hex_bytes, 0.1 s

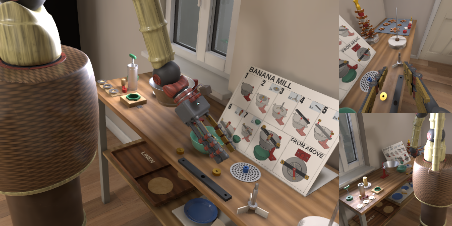R 183 519 751, 63 62 -46, -60 1 -80, 48. Base. Camera 665, 2 48 88, 100 -5 0

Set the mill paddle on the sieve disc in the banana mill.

7FE83A8CD7F58478119DF800800800
